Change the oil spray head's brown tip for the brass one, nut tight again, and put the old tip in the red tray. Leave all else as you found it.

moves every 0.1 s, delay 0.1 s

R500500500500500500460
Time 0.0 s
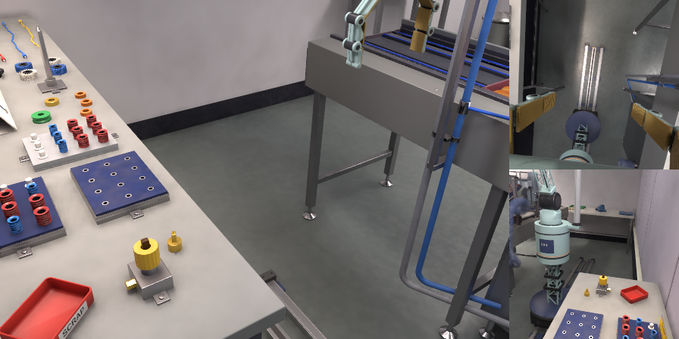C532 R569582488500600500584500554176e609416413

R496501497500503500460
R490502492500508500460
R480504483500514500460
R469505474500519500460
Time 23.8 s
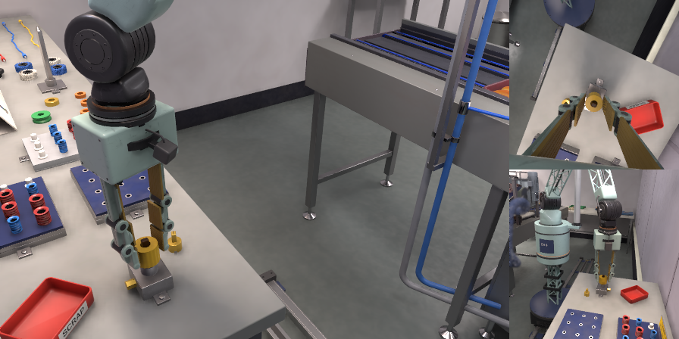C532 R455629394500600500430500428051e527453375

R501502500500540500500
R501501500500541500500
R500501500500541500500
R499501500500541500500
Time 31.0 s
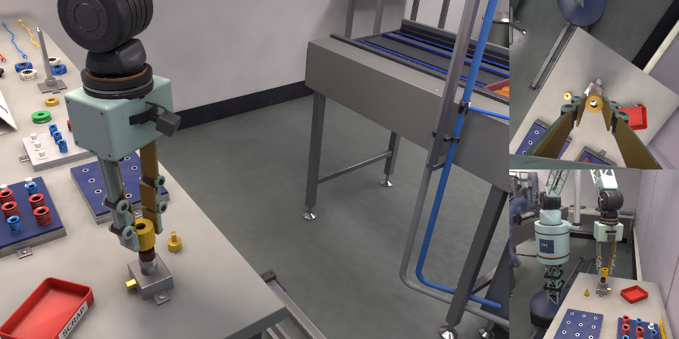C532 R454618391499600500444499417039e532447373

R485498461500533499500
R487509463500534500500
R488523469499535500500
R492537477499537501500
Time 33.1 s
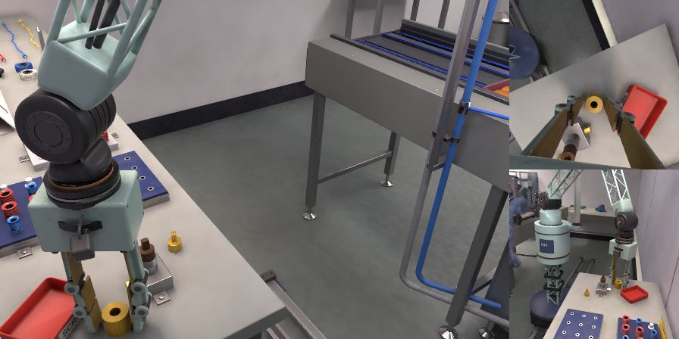C532 R447644370500600500400500497056e515464361

R500478500
R500467501500502500500
R501460503500508500474
R503457508500520500500
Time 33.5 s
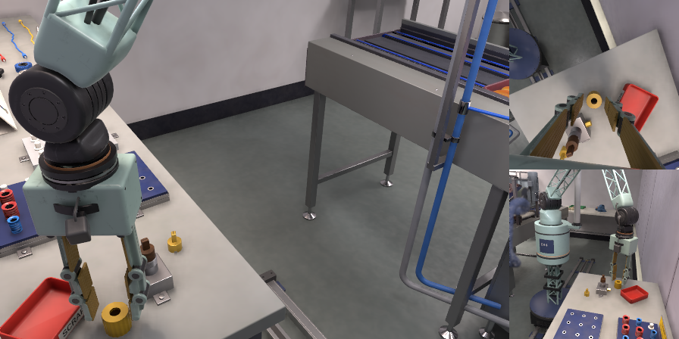C532 R447635370500600500400500498056e520458360

R506462515500531499500
R509472526500537499500
R511483534499539499500
R513494539499539499500
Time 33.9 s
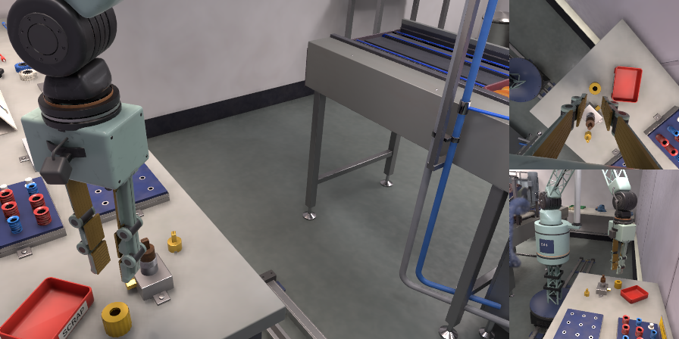C532 R450618378499600500411499545030e531447366

R513503537500536499500
R510509528501528499500
R506512518501517499500
R503515508501507500500
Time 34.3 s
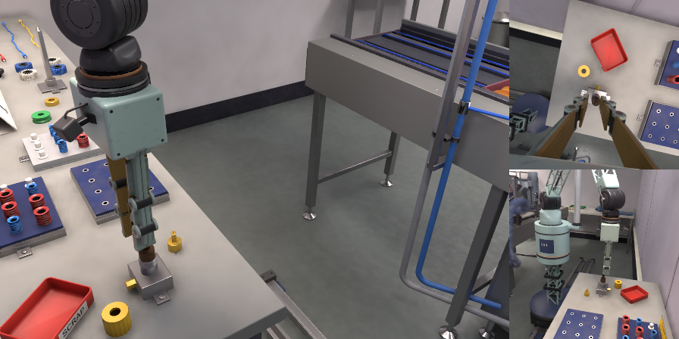C532 R454619392500600499440501580030e532447373

R501515503
R500510500
R500507500501500500470
hold
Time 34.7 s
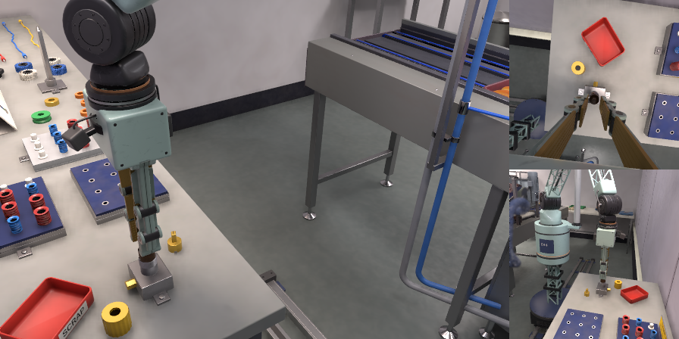C532 R455625394500600500446500584030e529450375

hold
hold
hold
hold
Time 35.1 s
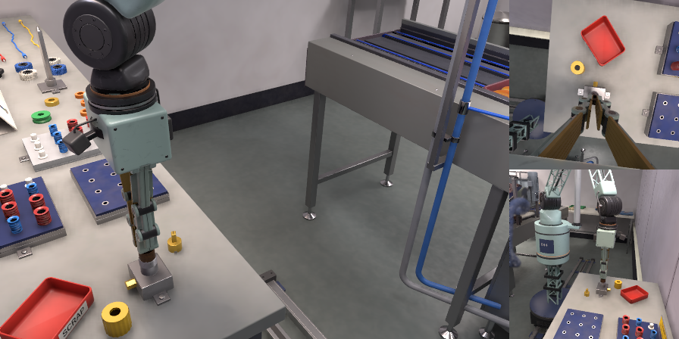C532 R455625394500600500446500584008e529450374

hold
hold
R500494500
R498487499500499500500
R493483496500497500500
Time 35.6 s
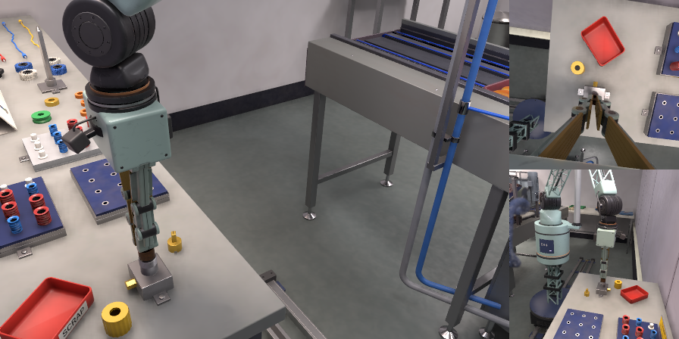C532 R455623394499600500445500584007e530449374

R485483491500494499500
R471488482500488499500
R457494474500483500500
R450500470500480500500
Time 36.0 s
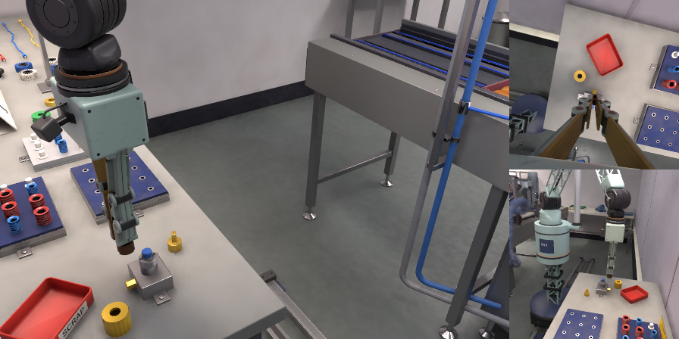C532 R446617388501600500435500576007e529449371

R450502469500480501500
R453508471500480502500
R458515475499480503500
R471523483499483503500
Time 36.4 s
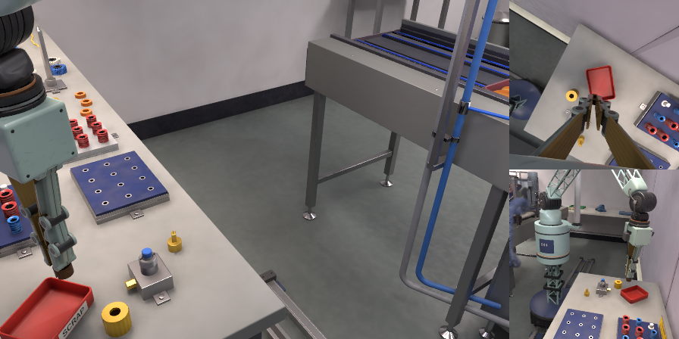C532 R425619375502600501415502553007e517461363

R485527491499486502500
R494522497499492503500
R499515499
R501506500
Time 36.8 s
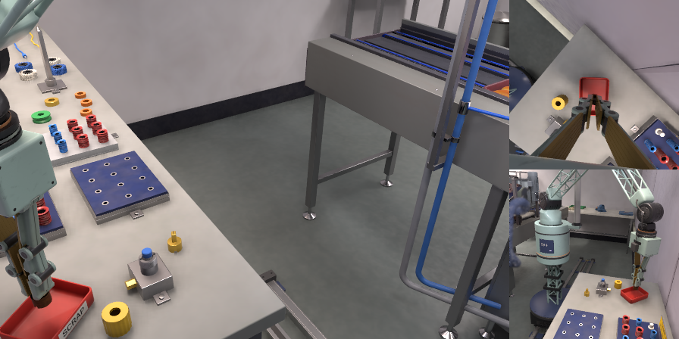C532 R419629372501600500407501538007e510471360

R500502500500499500500
hold
R500500500500500500500
hold
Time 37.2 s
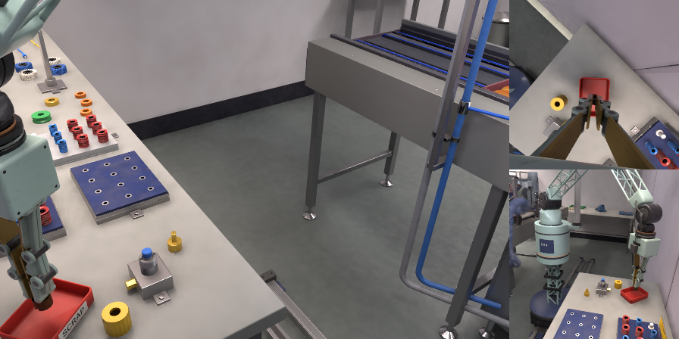C532 R419630372500600500407500537007e510471361

hold
R500509500
R500517500
R500521500
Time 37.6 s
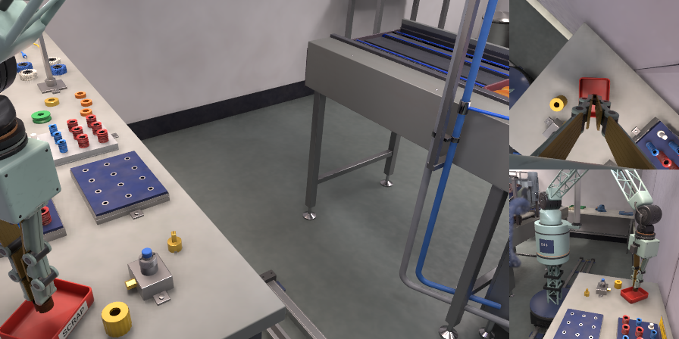C532 R419632372500600500407500537007e510472361

R501516500
R500512500
R500509500
R500504500
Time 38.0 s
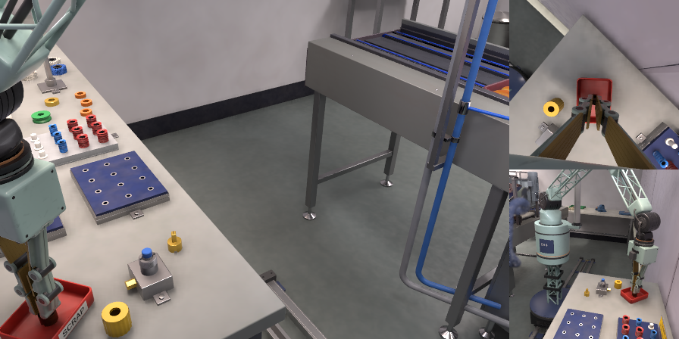C532 R419639372500600500407500537007e507476361

hold
hold
R500502500500500500520
hold
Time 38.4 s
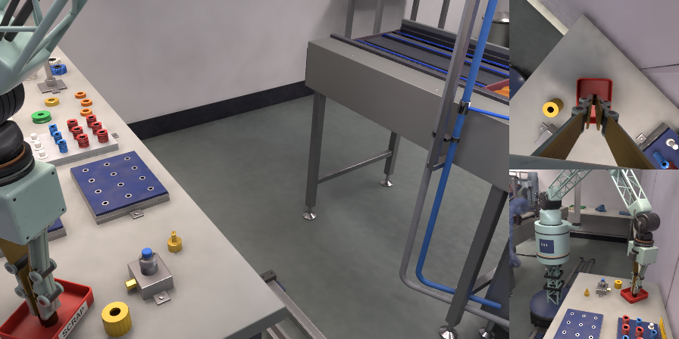C532 R419640372500600500407500537007e507477361

hold
hold
hold
hold
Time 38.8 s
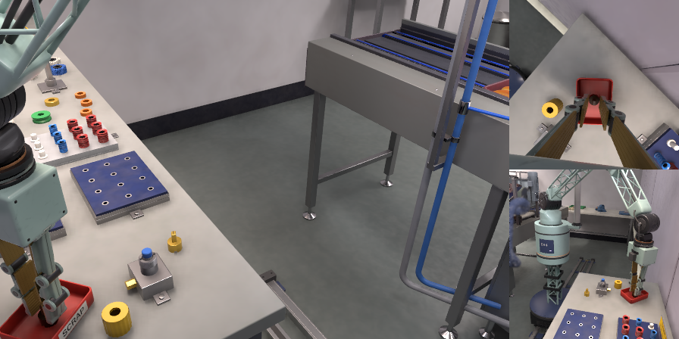C532 R419640372500600500407500537028e507477361

R500495500
R500487500
R502475502500499500500
R506464506500497500500
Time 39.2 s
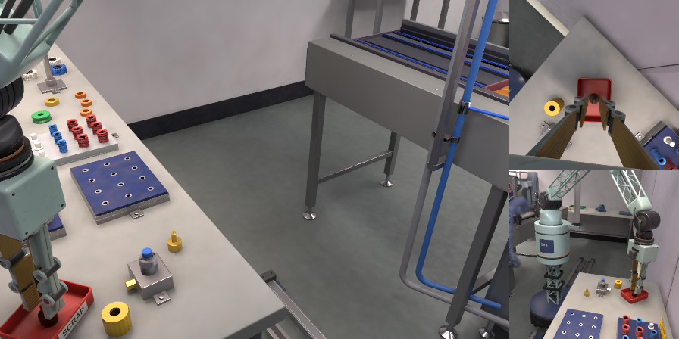C532 R419634372500600500407500537028e509473361

R514464514500493499506
R524473525500489499500
R532487534500487499500
R537494538500487499500
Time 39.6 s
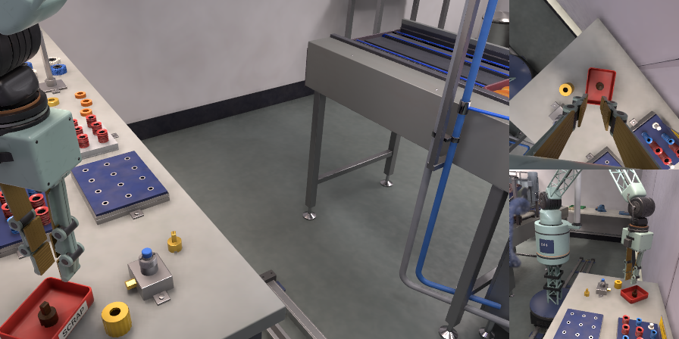C532 R427623380499600500403499525034e516464364

R539498539500487499500
R539500540500486499500
R539501540500486498500
R539500540500487498500
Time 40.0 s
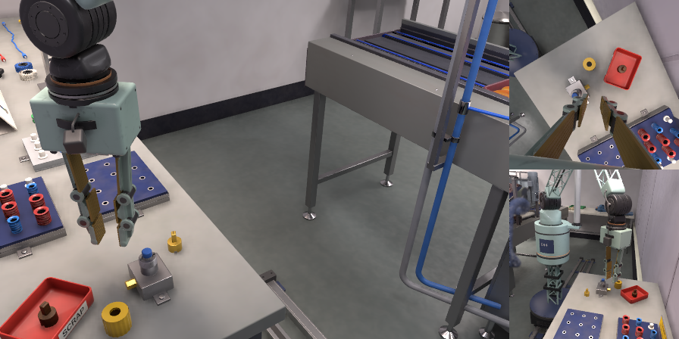C532 R446622399499600499400499502034e527454377

R537503538501487498500
R534508535501487499500
R525516526501488499500
R516523516501491498500
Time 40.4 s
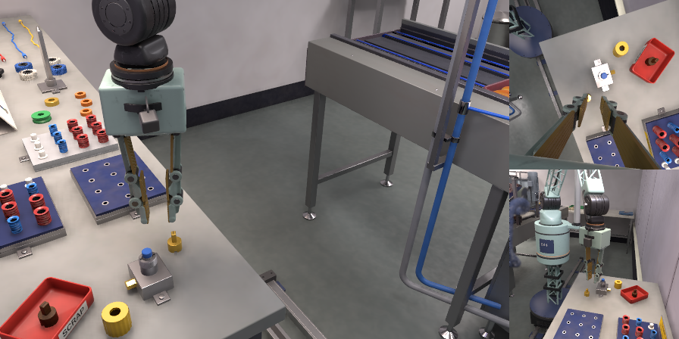C532 R460626414498600499402498482034e533451387

R507522507501494498500
R502516502
R501508500
hold
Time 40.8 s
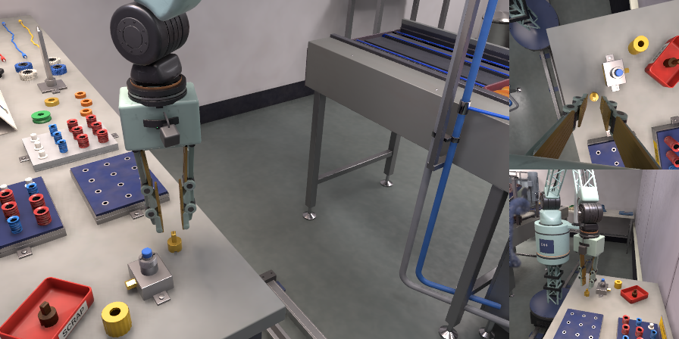C532 R462633416500600499403500477034e530455390

R500501500
hold
hold
hold
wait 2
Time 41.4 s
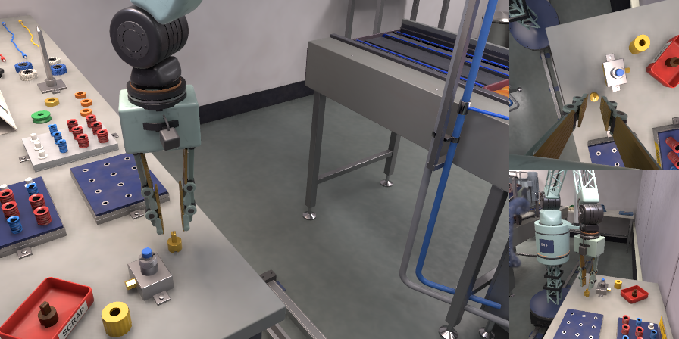C532 R462633416500600500403500477034e530455389

R500506500500501500500
R500512499500502500500
R500515500
R500512500
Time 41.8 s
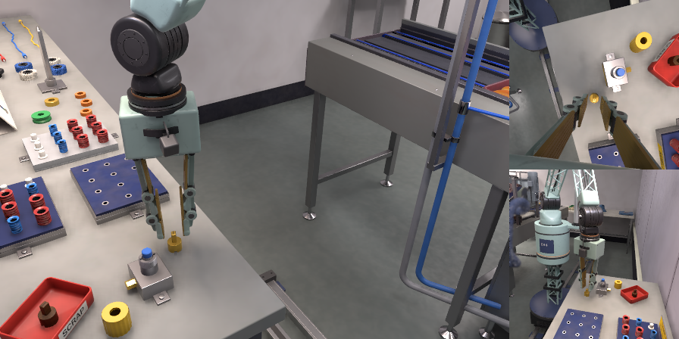C532 R462637416500600500402500479034e527458390

R500509500
R500507500
R500504500
hold
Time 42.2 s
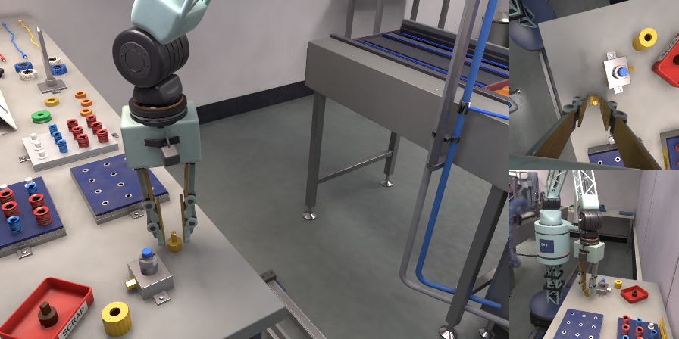C532 R462640416500600500402500479034e526460391

hold
R500499500500500500466
hold
hold
hold
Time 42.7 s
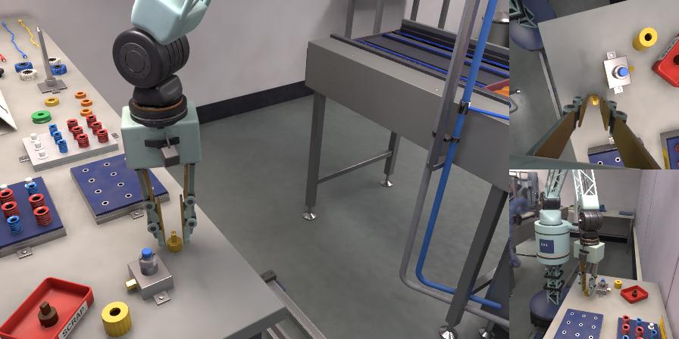C532 R462640416500600500402500479027e526460391

hold
hold
hold
hold
R500492500
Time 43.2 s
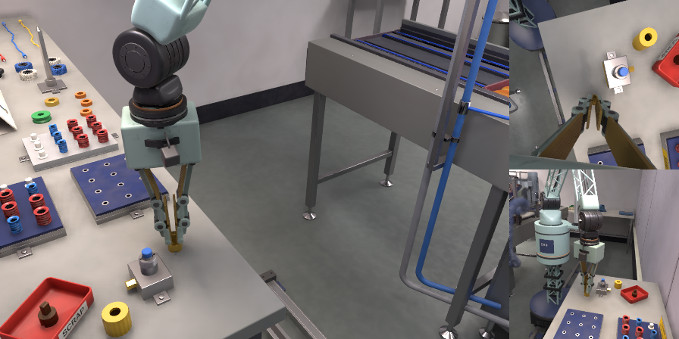C532 R462640416500600500402500479007e526460391

R500483500500502500500
R500472499500510500500
R499467498500520500500
R498464495500528499500
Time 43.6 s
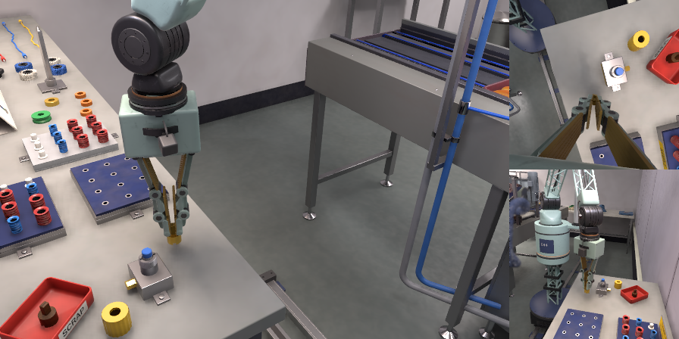C532 R462634416499600500401500485007e529455389

R497466490500533499500
R494473482499535499500
R492480476499535500500
R490490471500535500500
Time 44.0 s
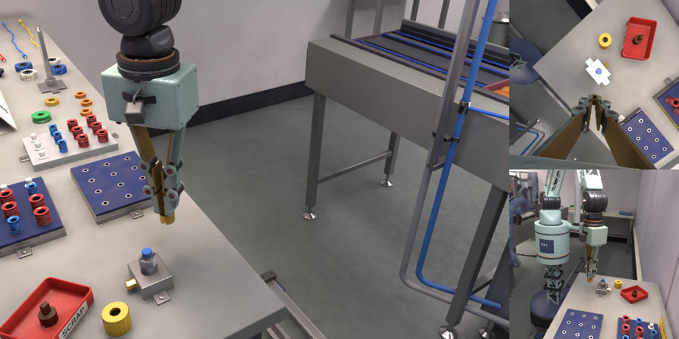C532 R460618410500600500408500539007e536446382

R490497468500535499500
R490504470499531500500
R492508475499526500500
R495510484499516501500
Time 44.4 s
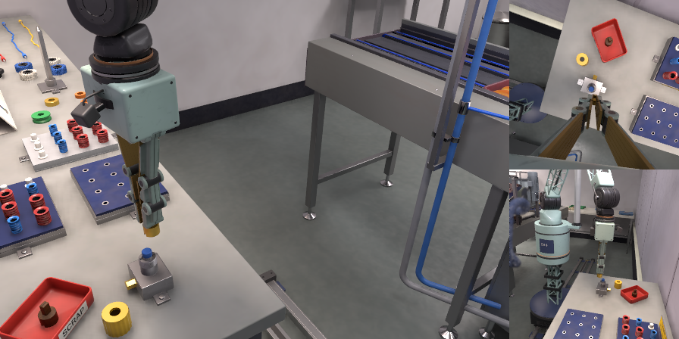C532 R456617398500600501434500575007e534446375

R498509494499506500500
R500506500
hold
hold
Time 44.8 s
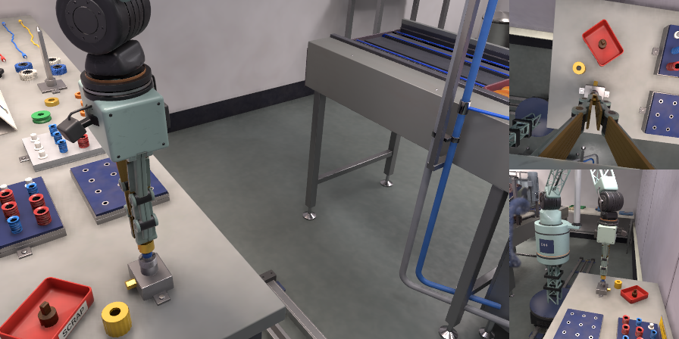C532 R455621394501600500445500584007e531448374

hold
R500503500
R500507500
R500509500
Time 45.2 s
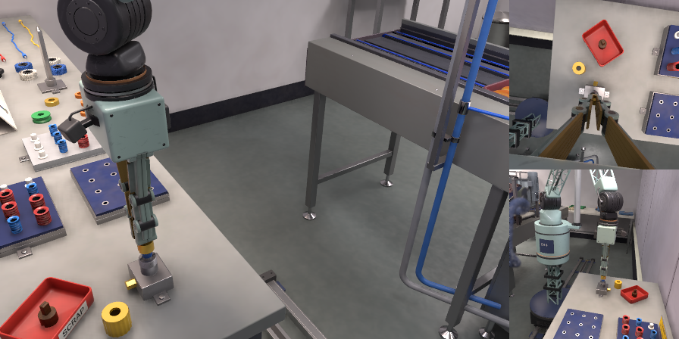C532 R455622394500600500445500584007e530449374

R500508500
R500507500500500501500
R500507500
hold
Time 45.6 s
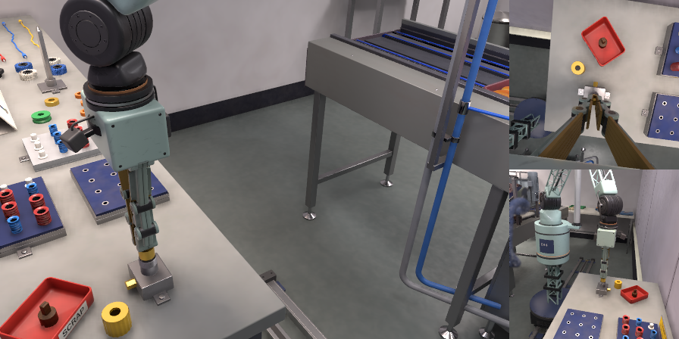C532 R455625394500600500445500584007e529450375

hold
R500502500500500500520
hold
hold
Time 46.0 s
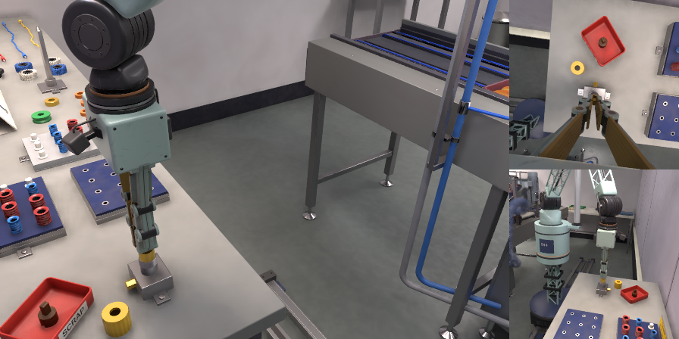C532 R455626394500600500445500584013e529451375

hold
hold
hold
R500499500
R501492500
